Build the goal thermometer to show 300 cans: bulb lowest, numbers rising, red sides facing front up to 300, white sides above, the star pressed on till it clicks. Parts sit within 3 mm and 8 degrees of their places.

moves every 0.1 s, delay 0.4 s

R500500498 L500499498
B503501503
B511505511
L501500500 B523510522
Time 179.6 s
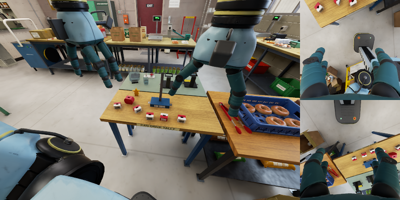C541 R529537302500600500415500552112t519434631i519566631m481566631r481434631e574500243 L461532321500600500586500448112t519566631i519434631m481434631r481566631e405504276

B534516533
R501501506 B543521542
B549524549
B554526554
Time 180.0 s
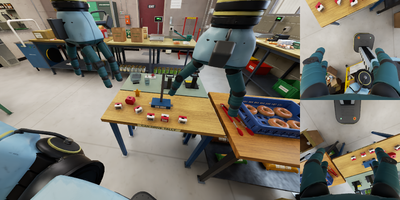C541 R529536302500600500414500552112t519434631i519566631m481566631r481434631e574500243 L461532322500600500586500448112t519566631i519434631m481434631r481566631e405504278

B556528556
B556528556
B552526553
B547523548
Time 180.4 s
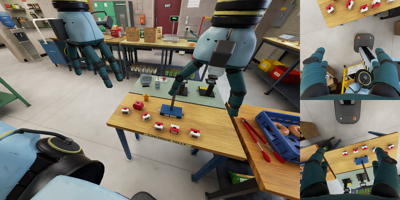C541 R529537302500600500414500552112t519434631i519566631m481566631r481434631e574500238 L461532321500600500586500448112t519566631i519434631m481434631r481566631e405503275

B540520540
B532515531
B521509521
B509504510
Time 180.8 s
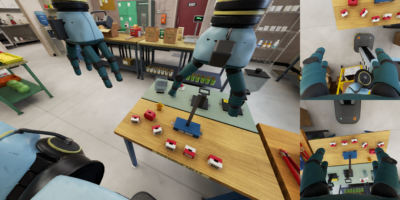C541 R529537302500600499414500552112t519434631i519566631m481566631r481434631e574500238 L461532321500600500586500448112t519566631i519434631m481434631r481566631e405503274

hold
hold
hold
hold
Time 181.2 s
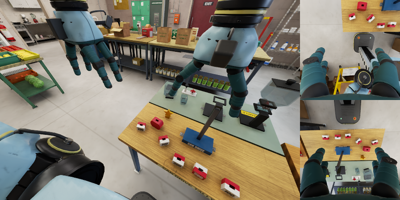C541 R529537301500600499414500552112t519434631i519566631m481566631r481434631e574500240 L461532320500600500586500448112t519566631i519434631m481434631r481566631e405503274

hold
hold
hold
hold
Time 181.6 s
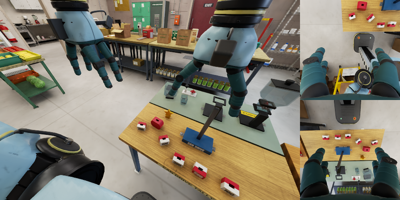C541 R529536302500600500414500552112t519434631i519566631m481566631r481434631e574500244 L461532321500600500586500448112t519566631i519434631m481434631r481566631e405504277

L500499498
L498499501500498498500
L493499505499493494500
L487498509498488488500
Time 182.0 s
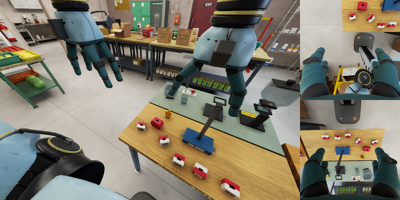C541 R529537302500600500414500552112t519434631i519566631m481566631r481434631e574500243 L461532321500600500586500448112t519566631i519434631m481434631r481566631e405504276

L480499513496483483500
L476501517494479478500e472534506
L474506522491475474500e469543511
L476512527486474472500e469552517
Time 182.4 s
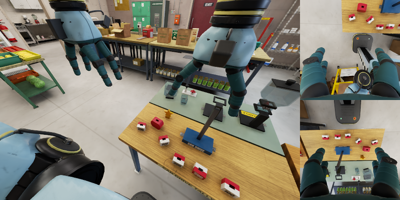C541 R529537302500600500414500552112t519434631i519566631m481566631r481434631e574500243 L459532322504600499588496452112t519566631i519434631m481434631r481566631e404504276

L481519531481474471500e474557523
R501500499 L491525534476476471500e481561531
L505530536471478474500e490562540
L522532537468483478500e501559549
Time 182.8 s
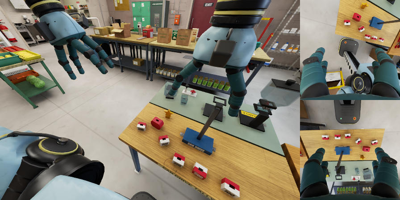C541 R529537302500600500414500552112t519434631i519566631m481566631r481434631e574500243 L452533329533594496592467478112t519566631i519434631m481434631r481566631e395515278

L540532536466488484500e513549556
L557529531465492492500e525537560
L570524525467495500500e537525561
Re500499501 L578518517470497508500e544510559
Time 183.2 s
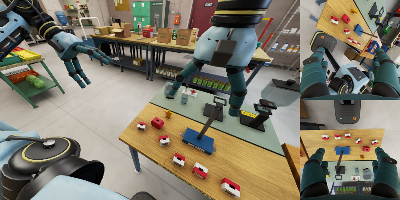C541 R529536302500600500414500552112t519434631i519566631m481566631r481434631e575500243 L450541341566574484575437518112t519566631i519434631m481434631r481566631e387536287

L580513510475497514500e549495552
L578507503481496521500e550479543
L571504500487493525500e549469534
L559502499493491527500e546462524
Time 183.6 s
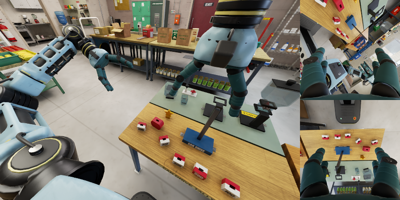C541 R529537302500600500414500552112t519434631i519566631m481566631r481434631e575500242 L469551352574556463567445550112t519566631i519434631m481434631r481566631e395551308

L547500500497488526500e541460515
L535498502501487524500e535460507
L525497504503486521500e529462501
L517496505505487517500e523466497
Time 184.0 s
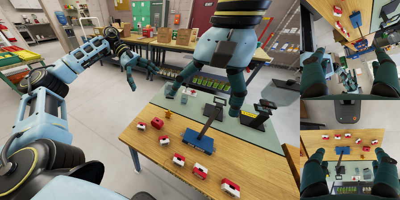C541 R529537302500600500414500552112t519434631i519566631m481566631r481434631e574500242 L495554354562563453573476564112t519566631i519434631m481434631r481566631e411546324

L511495504505490513500e517474496
L506496503504493509500e512483497
L503497501502496505500
hold
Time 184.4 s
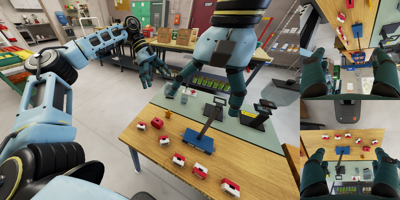C541 R529537302500600500414500552112t519434631i519566631m481566631r481434631e574500243 L507555355548579461567497574112t519566631i519434631m481434631r481566631e424533328

hold
hold
hold
hold
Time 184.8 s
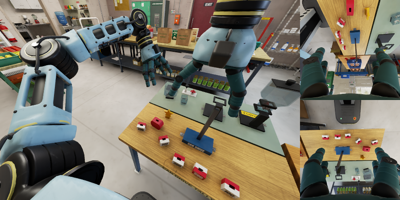C541 R529537302500600500414500552112t519434631i519566631m481566631r481434631e574500243 L509554357542585467561500579112t519566631i519434631m481434631r481566631e429525327

L500499497
hold
L501498497
hold
L501499498
hold
R501501498500501500500t500506500i500494500m500494500r500506500 L500502498t500494500i500506500m500506500r500494500
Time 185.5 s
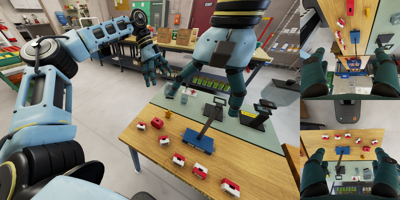C541 R529537302500600500414500552112t519434631i519566631m481566631r481434631e574500243 L509554357542585468561500580112t519566631i519434631m481434631r481566631e429525327

R505509495501505499500t500512500i500488500m500488500r500512500 L500514498t500488500i500512500m500512500r500488500
R512519492503509498500t500511500i500489500m500489500r500511500 L500529498t500488500i500512500m500512500r500488500
R519530489505515497500t500511500i500489500m500489500r500511500 L500547498t500489500i500511500m500511500r500489500
R525537486506519496500t500502500i500499500m500499500r500501500e522499478 L500559498t500498500i500501500m500501500r500499500
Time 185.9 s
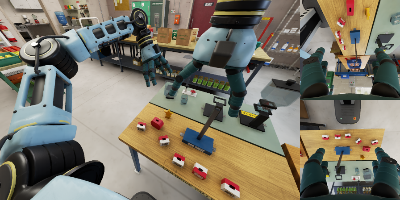C541 R529537302500600500414500552112t519434631i519566631m481566631r481434631e574500243 L509554357542585468561500580112t519566631i519434631m481434631r481566631e429525327

R528541484506522495500t500508500i500488501m500488501r500512501e520498476 L500566498t500492500i500512501m500512501r500488501
R529542483505522495500t500504500i500497500m500497500r500503500e517498477 L500568499t500496500i500504500m500504500r500496500
R529542483505522494500e514499481 L500568498
R528542484504522494500t500502500i500498500m500498500r500502500e510500484 L500569498t500497500i500503500m500503500r500497500
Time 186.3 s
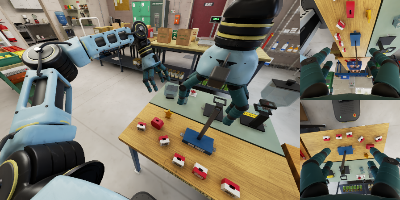C541 R533544300503600503422500562088t519449631i519552632m481552632r481448632e578500240 L509565357542585467561500579087t519551631i519448631m481448631r481552631e427529327

R529542484504522493500t500512499i500482499m500482499r500518499e507500487 L500569498t500487499i500518499m500518499r500482499
R529542484504522493500t500500499i500499499m500499499r500501499e504499490 L499568499t500497500i500504500m500504500r500496500
R529542484503523493500t500497500i500503499m500503499r500497499e507503496 L499562499t500504500i500496499m500496499r500504499
R528542484503523493500t500494500e509507502 L500555499
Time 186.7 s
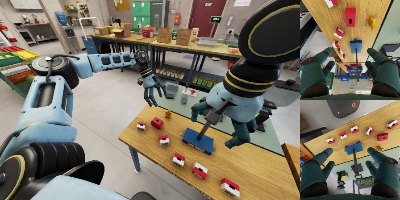C541 R543559295511599508441500581079t519453631i519548632m481548632r481452632e585500231 L509589357542585467561501579078t519547631i519452632m481452632r481548632e424536329

R528542484502522493500 L500545499
R528542484502522492500 L500534499
R528542484501522492500e506510513 L500519499
R527542484501522492500e506512517 L500508498
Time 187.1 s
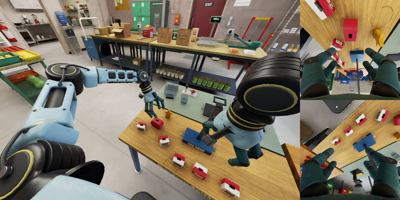C541 R554574290521597508465500594073t519455631i519544631m481544631r481456631e587499227 L509612357542585467561501579071t519544631i519457631m481457631r481543631e426544332

R527543485500522492500e503512520 L500501498501499500500
R527544486500522492500e499511523
R526545486499522492500e507521526
R525545487499522492500e518535526
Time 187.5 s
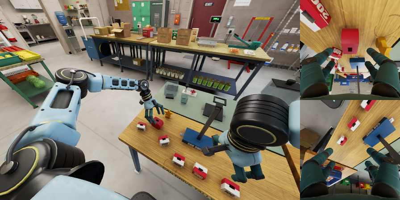C541 R564589284532595503492500600077t519453631i519546631m481546631r481454631e589502229 L509624357542585467561500579077t519546631i519454631m481454631r481546631e428548333

R524546488499522492500e526547525
R523546489498522492500e527554523
R519544490498521493500e524554519
R515541492498518494500e519552515
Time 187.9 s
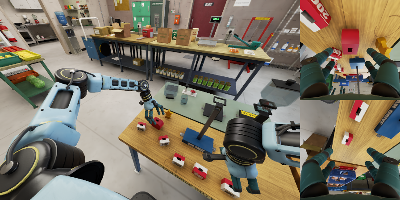C541 R573605280540591492519500598077t519453631i519547631m481547631r481454631e591507237 L509624357542585468560500580077t519546631i519453631m481453631r481547631e428549333

R509534494498515495500e515545510
R505526496499511497500e510538507
R502515498499506498500
hold
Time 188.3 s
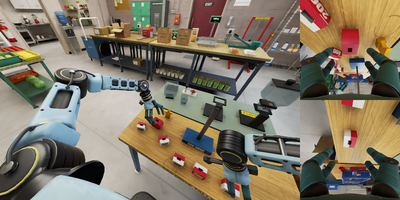C541 R581621276544587478544500590077t519453631i519547631m481547631r481454631e599524245 L509624356542585468560500580077t519546631i519453631m481453631r481547631e427548333

hold
R500499499501500500500
hold
hold
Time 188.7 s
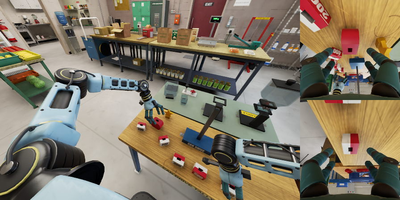C541 R583630275544585471555500584077t519453631i519547631m481547631r481454631e604538248 L509624356542585468560500580077t519546631i519453631m481453631r481547631e427548333

hold
hold
L500499500
R500499498
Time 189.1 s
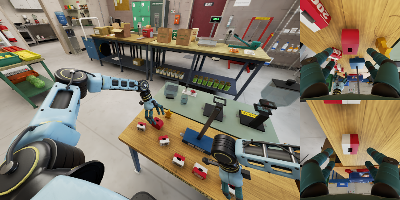C541 R583630275544585471555500584077t519453631i519547631m481547631r481454631e604538248 L509624356542585468560500580077t519546631i519453631m481453631r481547631e427548333

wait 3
L499513499t500489500i500512500m500512500r500488500
L499525499
R500500499 L499531499t500489500i500512500m500512500r500488500
L500527499t500488500i500512500m500512500r500488500e509510503
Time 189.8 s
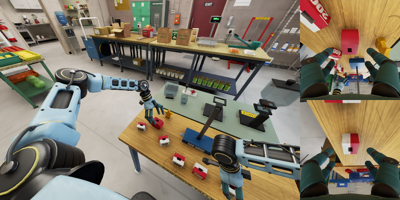C541 R583629275544585471555500584077t519453631i519547631m481547631r481454631e604538248 L509624357542585468560500580077t519546631i519453631m481453631r481547631e428548333

L500517498t500488500i500512500m500512500r500488500e509504503
L500509499t500497499i500505499m500505499r500495499e506502502
Lt500492498i500513497m500513497r500487497
Lt500486495i500522493m500522493r500479493
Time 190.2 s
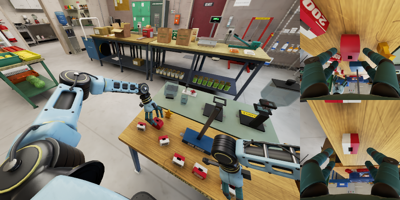C541 R583629275544585471555500584077t519453631i519547631m481547631r481454631e604538248 L509631357542585468560500580056t519536631i519464631m481464631r481536631e429551334

Lt500482494i500526491m500526491r500474491
Lt500484495
Li500526491
Lr500476492
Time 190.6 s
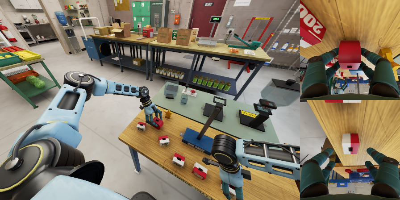C541 R583629275544585471555500584077t519453631i519547631m481547631r481454631e604538248 L509635357542585468560500580038t519527631i519473631m481473631r481527631e431552334

hold
L500498499
L500486498
L501471498
L505452496500499500500
L511441493
L520437489500498500500
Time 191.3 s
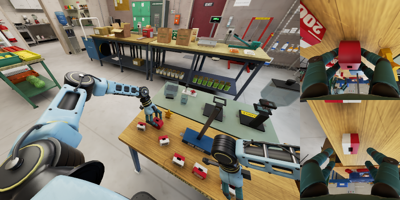C541 R583629275544585471555500584077t519453631i519547631m481547631r481454631e604538248 L509635357542585468560500580036t519525630i519473630m481474630r481526630e431552334

L528438485500498500500
L533441483500498500500e513474499
L536442481500498500500e518473499
L537443480500498500500e522473499
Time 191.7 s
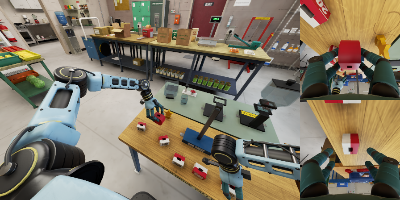C541 R583629274544585471555500584077t519453631i519547631m481547631r481454631e604538248 L511619356543585469559500581036t519525630i519473630m481474630r481526630e428547333

L537443480500498500500e524474498
L538444480499498499500
L539445479499498499500
L541447479500498499500
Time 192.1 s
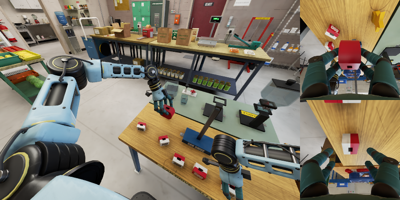C541 R583629275544585471555500584077t519453631i519547631m481547631r481454631e604538248 L522598350543585470557500582036t519525630i519473630m481474630r481526630e431538332

L542449477500498500500
L545452476500498500500
L548457475500498499500
L549465475500498499500e545483487
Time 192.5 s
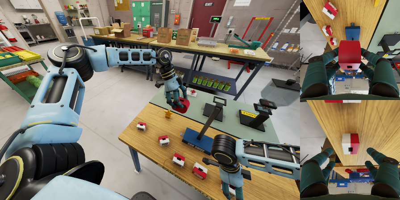C541 R583629275544585471555500584077t519453631i519547631m481547631r481454631e604538248 L536579343544585471555500584036t519525630i519473630m481474630r481526630e439529331

L547475476500498499500
L540486479500498499500
L531494484500498499500
L517498490
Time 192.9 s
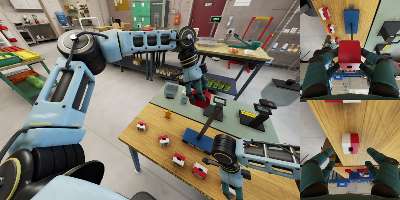C541 R583629275544585471555500584077t519453631i519547631m481547631r481454631e604538248 L552563336544585472553500585036t519525630i519473630m481474630r481526630e452521329

hold
L500499499
hold
hold
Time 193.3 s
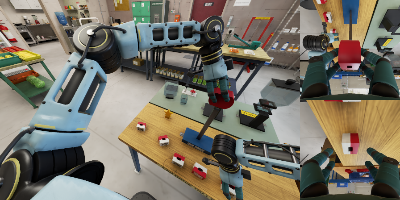C541 R582629275544585471555500584077t519453631i519547631m481547631r481454631e603538248 L566558329545585473551500586036t519525630i519473630m481474630r481526630e466518324

L499500499
hold
R499506499t500512500i500488500m500488500r500512500 L499503499
R499516500e503519503 L500510500500501500500
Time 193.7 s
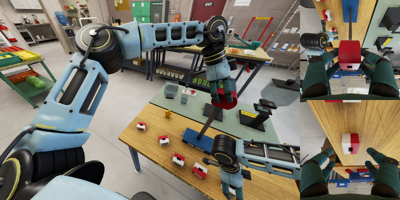C541 R583629275544585471555500584077t519453631i519547631m481547631r481454631e604538248 L567558329546585473551500586036t519525630i519473630m481474630r481526630e468518324

R499524500t500512500i500488500m500488500r500512500e503525504 L500514500
R500524500t500512500i500488500m500488500r500512500e503527503 L501515500
R500518499t500512500i500488500m500488500r500512500e503522501 L500512499
R499510499t500502499i500496499m500496499r500504499e504517498 L499510499
R499505499t500507498i500488497m500488497r500512497e503512498 L498510499
